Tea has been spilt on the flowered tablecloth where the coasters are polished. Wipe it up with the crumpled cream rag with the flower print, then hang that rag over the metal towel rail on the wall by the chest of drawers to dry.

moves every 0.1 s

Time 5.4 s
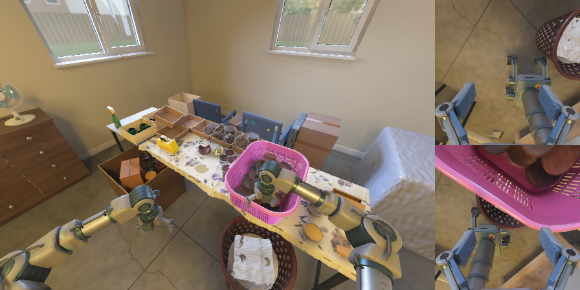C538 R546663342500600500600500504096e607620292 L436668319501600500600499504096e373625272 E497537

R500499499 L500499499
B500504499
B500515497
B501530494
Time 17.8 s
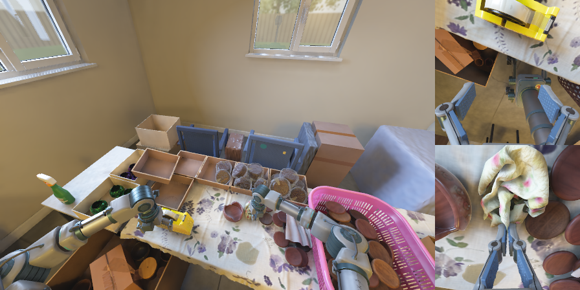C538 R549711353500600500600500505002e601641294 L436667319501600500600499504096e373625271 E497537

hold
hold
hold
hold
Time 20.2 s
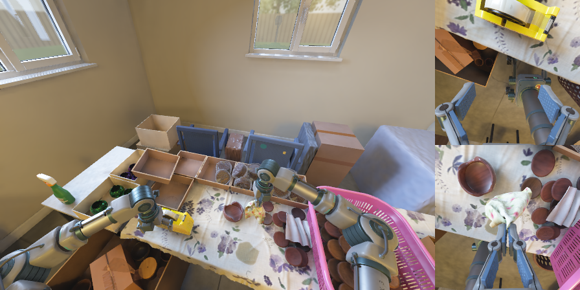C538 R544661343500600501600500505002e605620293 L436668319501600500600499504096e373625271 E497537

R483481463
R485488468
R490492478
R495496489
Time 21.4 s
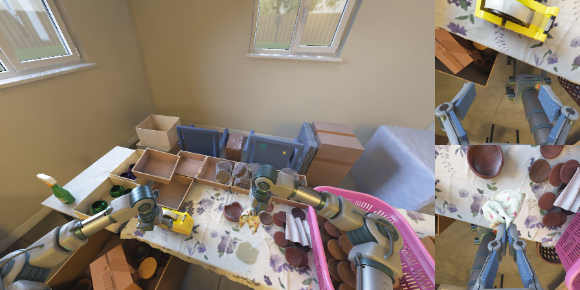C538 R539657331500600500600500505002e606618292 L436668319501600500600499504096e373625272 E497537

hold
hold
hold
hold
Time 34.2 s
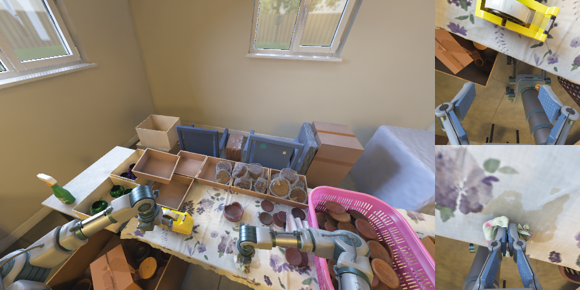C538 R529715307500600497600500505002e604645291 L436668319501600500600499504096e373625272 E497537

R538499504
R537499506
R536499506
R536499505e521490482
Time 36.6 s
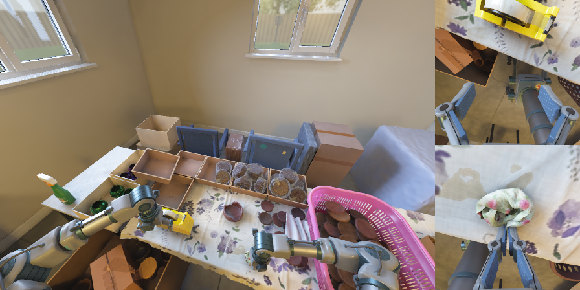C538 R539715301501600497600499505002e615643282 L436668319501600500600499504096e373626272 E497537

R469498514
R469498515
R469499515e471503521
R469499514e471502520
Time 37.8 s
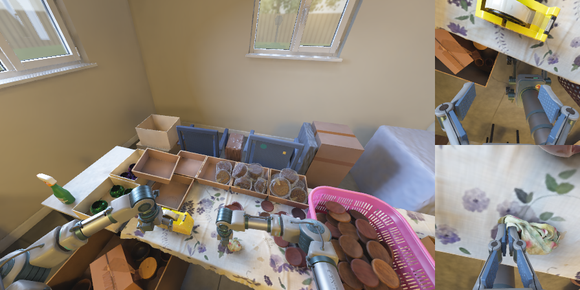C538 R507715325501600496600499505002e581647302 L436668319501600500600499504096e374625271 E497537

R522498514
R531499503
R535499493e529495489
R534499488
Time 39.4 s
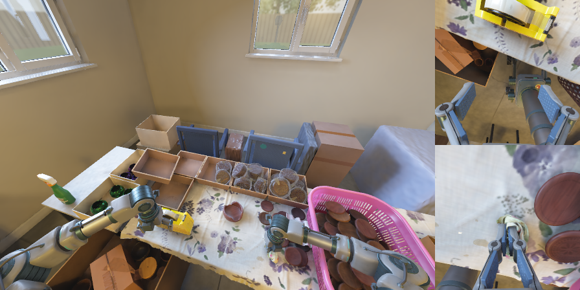C538 R561715316500600497600500505002e623639274 L436668319501600500600499504096e373625272 E497537

R512498496
hold
hold
hold
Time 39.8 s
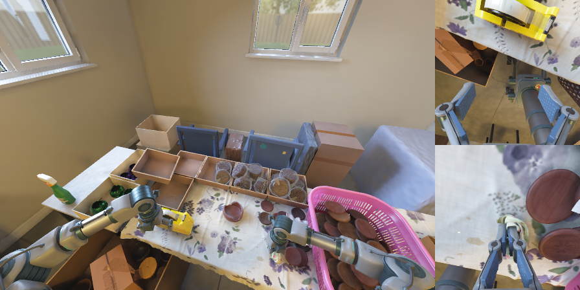C538 R563715316500600497600500505002e625639272 L436668319501600500600499504096e373625272 E497537

hold
hold
hold
hold
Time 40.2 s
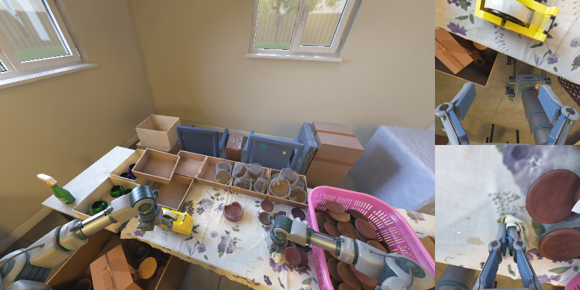C538 R563715316500600497600500505002e625639272 L436668319501600500600499504096e373625272 E497537

hold
hold
R494499493
R488499486
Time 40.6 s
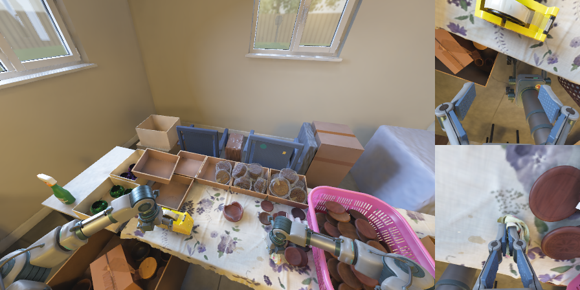C538 R562715314500600497600500505002e625639272 L436668319501600500600499504096e373625272 E497537

R482499482500501500500
R478499483
R474499488
R472499494e483504520
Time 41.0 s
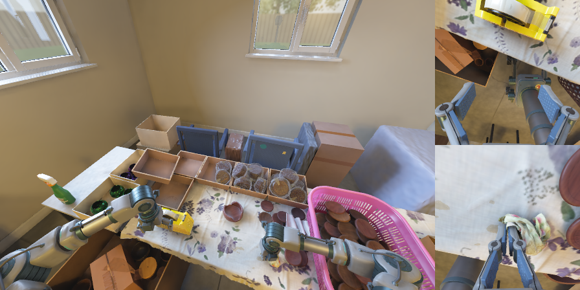C538 R552715308500600497600500504002e622641275 L436668319501600500600499504096e373625272 E497537

R471499500
R471498505
R472498509
R473499512
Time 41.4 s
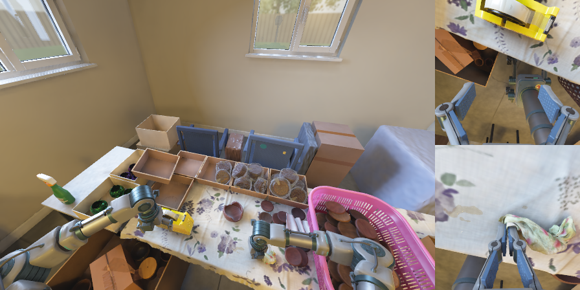C538 R540715311500600496600500504002e613643284 L436667319501600500600499504096e373625272 E497537

R474499513
R474498514
R474498513
R474499511
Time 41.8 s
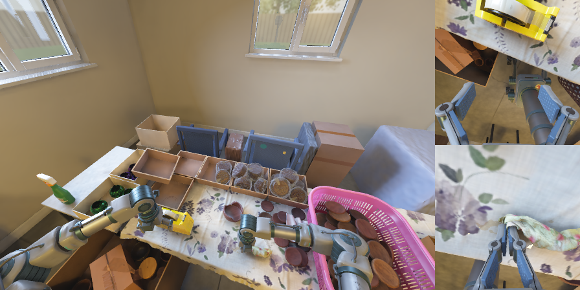C538 R528714317501600496600500504002e603645292 L436667319501600500600499504096e373625272 E497537

R473499510
R472498509e473501515
R472498507e472500514
R472499506
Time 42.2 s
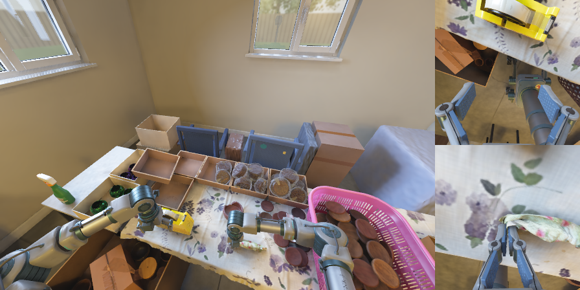C538 R516715321501600496600499504002e592646298 L436668319501600500600499504096e373625272 E497537

R472499506
R472499506
R472498506
R472498506
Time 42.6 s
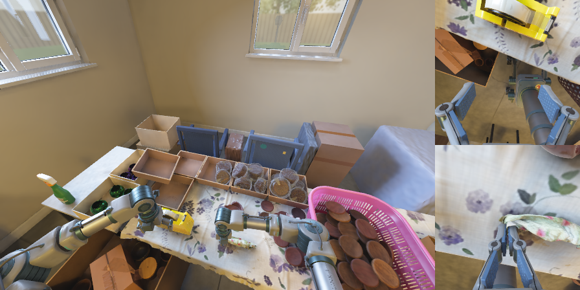C538 R504715325501600496600499504002e580647302 L436668319501600500600499504096e373625272 E497537

R472499506
R473499505
R477498504
R483498503e481499503
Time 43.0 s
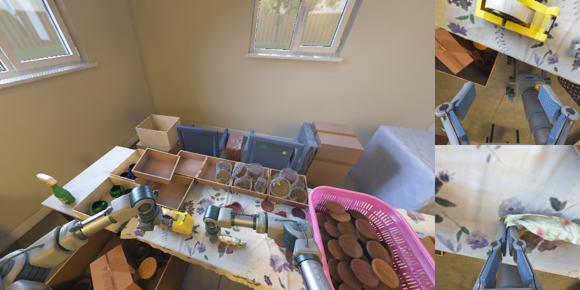C538 R493715327501600496600499504002e568648304 L436668319501600500600499504096e373625272 E497537

R491499501e489498502
hold
hold
R501498500
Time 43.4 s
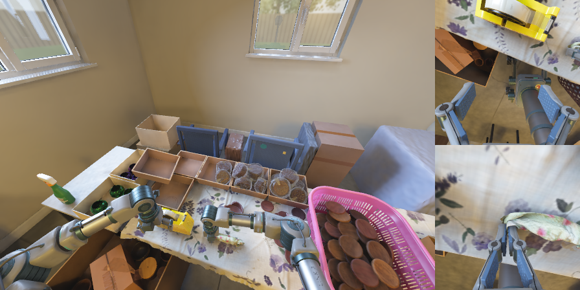C538 R491715328501600497600500504002e566648305 L436668319501600500600499504096e373625272 E497537

hold
R501498498
R505498492500499500500
R510498486500499501500
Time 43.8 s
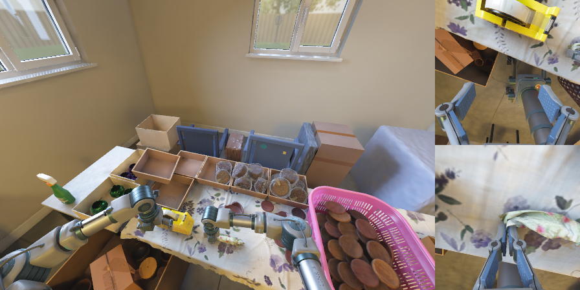C538 R492714325500600497600500505002e567648305 L436668319501600500600499504096e374625272 E497537

R515499482
R519498481
R523498485
R526499489
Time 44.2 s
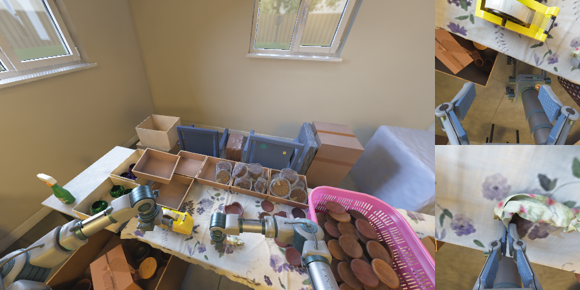C538 R501714319499600497600501505002e577648303 L436668319501600500600499504096e374625272 E497537

R527499493
R528499496
R528499498e522495493
R528499497e522494493
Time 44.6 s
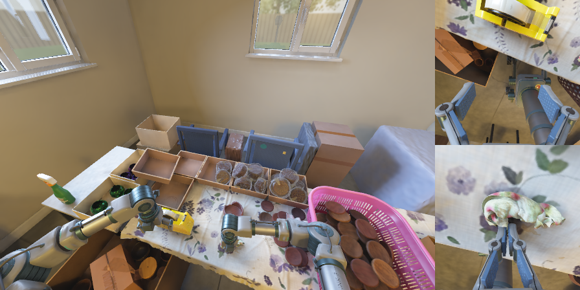C538 R512714317499600497600501505002e588647299 L436668319501600500600499504096e373625272 E497537

R528498496
R528499494
R527499492
R526499489
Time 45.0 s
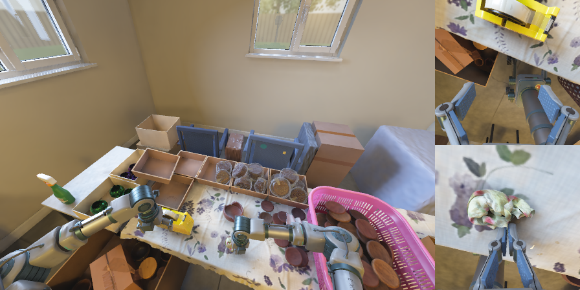C538 R524714314499600497600501505002e598645295 L436667319501600500600499504096e373625271 E497537

R524499486
R522499484
R520499481
R519499479
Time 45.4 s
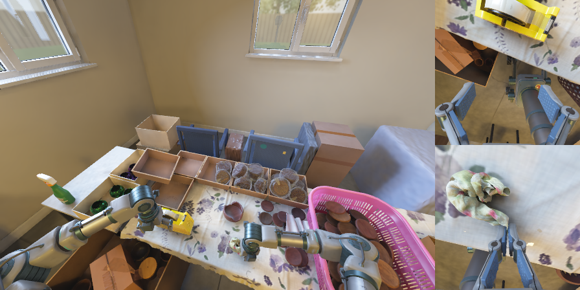C538 R533714307499600497600501505002e608645288 L436667319501600500600499504096e373625272 E497537

R518499478
R517499478
R519499480e516494486
R522499483
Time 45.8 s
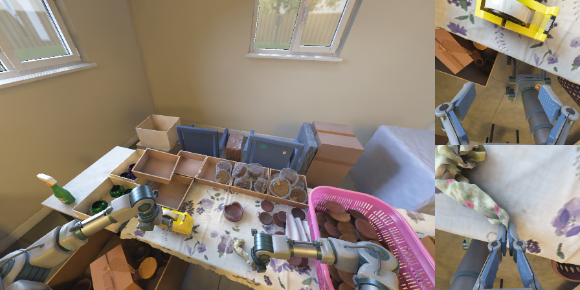C538 R541714299499600497600501505002e615644282 L436668319501600500600499504096e373626272 E497537

R525499488
R526499491
R527499495
R528499498
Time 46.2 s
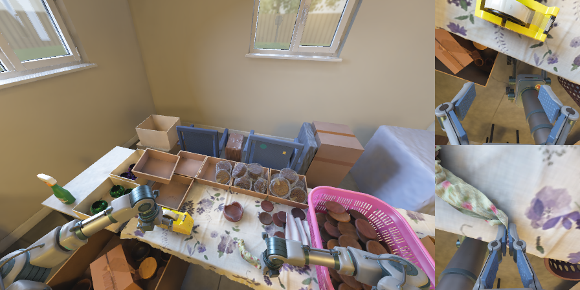C538 R552715296499600497600501505002e624641272 L436668319501600500600499504096e373625272 E497537

R527499501
R526499503
R523499504500500499500
R518499503
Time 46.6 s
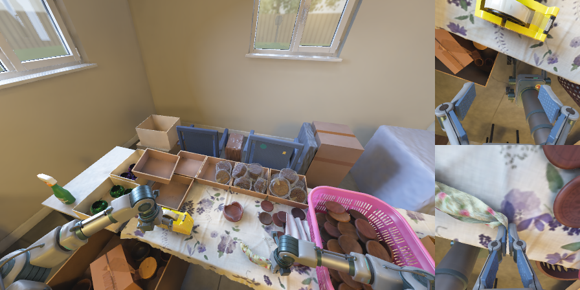C538 R562715297500600496600501505002e630638264 L436668319501600500600499504096e373626272 E497537

R509498502
hold
hold
R500499499
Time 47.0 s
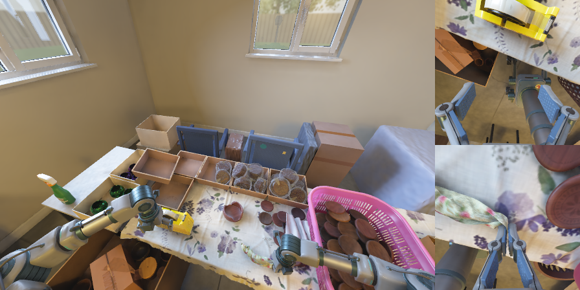C538 R564714298500600496600500505002e631637262 L436668319501600500600499504096e373625272 E497537

R500499499 E502500
E515498
E540493
E572488
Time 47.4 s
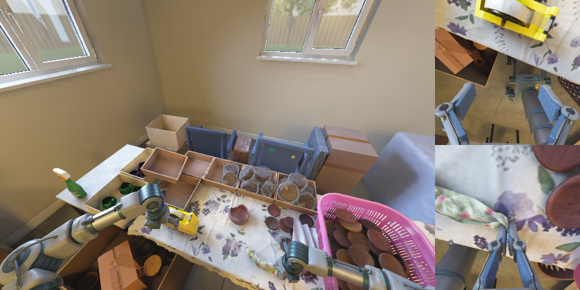C537 R571715291500600496600500496002e634638250 L445668325501600500600499495096e378626283 E502537

E604482
E630478
E647476
E653475
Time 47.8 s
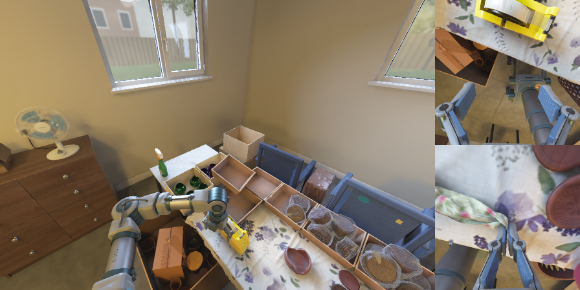C531 R596718241498600497583500444002e628640173 L507671336501600500582499443096e428628337 E534531

E648476
E633478
E608482
E576487
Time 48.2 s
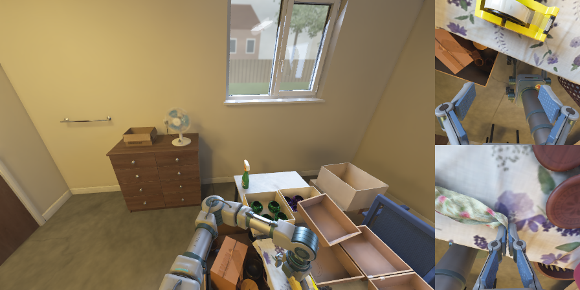C526 R591720186497600499541500409002e582643111 L566673314500600499540499408096e499631356 E566526

hold
hold
hold
hold
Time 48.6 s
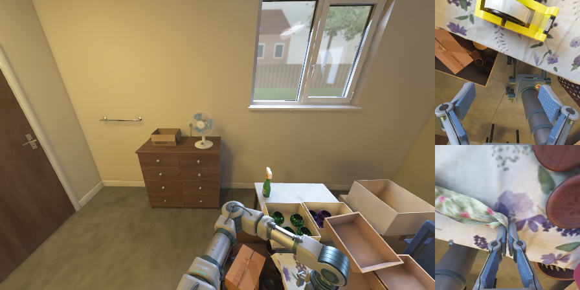C525 R587721177497600499531500405002e571643103 L575674306500600499530499405096e512632355 E572525

hold
hold
hold
R500485502499496498500 L498498492
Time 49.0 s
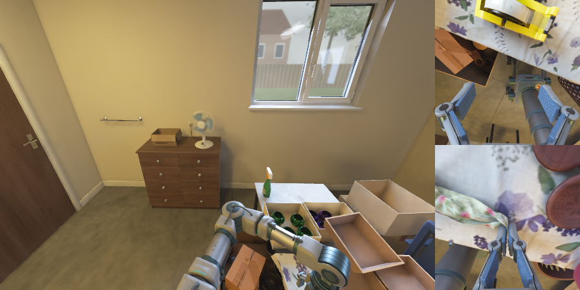C525 R587720177497600499532500405002e570643103 L575674306500600499530499405096e512632355 E572525

R501470504498492496500 L496498484
R503456505498488494500 L495497480
R503449506497486494500e507482503 L496497481
R503445507496485493500e510479507 L496497481
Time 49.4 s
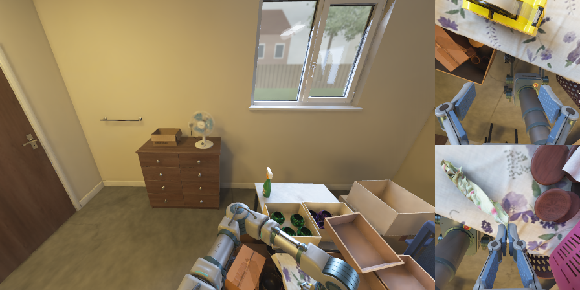C525 R588701180506600496548493413002e572638104 L573673298500600500530499405096e516632353 E572525

R504445508496484493500 L496498481
R504445510496484493500 L496497481
R505446512496485493500 L496497480
R507446514497485493500 L496497480
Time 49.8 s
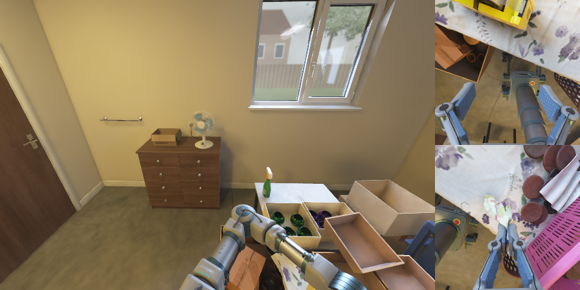C525 R591678184518598493566483427002e576629108 L572673289500600500530500405096e521631350 E572525

R507446516497484493500 L496498481
R508447518496484492500e515474520 L496497481
R509448520496484492500e513472522 L495497481
R509448521496484493500e512472523 L495497481e512498492
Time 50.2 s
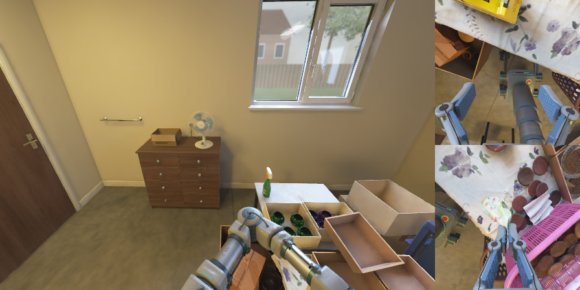C525 R595655192531595495579471446002e581618116 L570672281500600500530500405096e527631347 E572525

R509448521497485493500e507468521 L496498481e512497491
R509448522497485492500e502461520 L496497481
R508449522497484492500e498461518 L495498481
R509449521497484492500e495464516 L496497482
